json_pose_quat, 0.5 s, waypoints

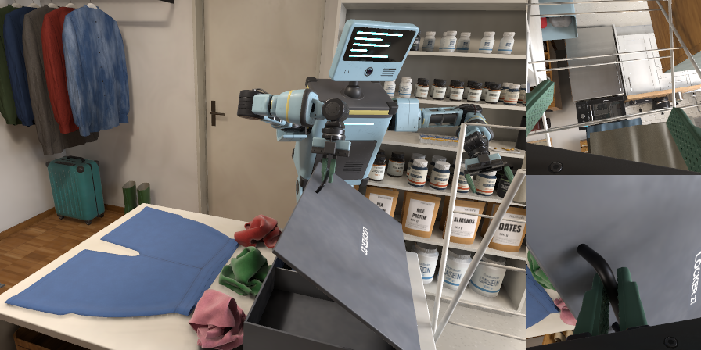R 555 -243 1096, 23 -11 -97, 44 90 0, 10. L 505 392 1036, 83 -15 -54, 38 85 35, 110. Base. Camera 1503 -597 1467, -93 15 -35, 15 99 4
{"right": {"position": [0.555, -0.243, 1.096], "rotation": [0.127, 0.223, 0.966, -0.027], "gripper": 0.010}, "left": {"position": [0.505, 0.392, 1.036], "rotation": [0.478, 0.263, 0.836, 0.060], "gripper": 0.110}, "base": [0.000, 0.000, 0.000]}

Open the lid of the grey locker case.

{"right": {"position": [0.555, -0.246, 1.100], "rotation": [0.125, 0.223, 0.966, -0.031], "gripper": 0.007}, "left": {"position": [0.529, 0.324, 1.083], "rotation": [0.621, 0.354, 0.695, 0.076]}}
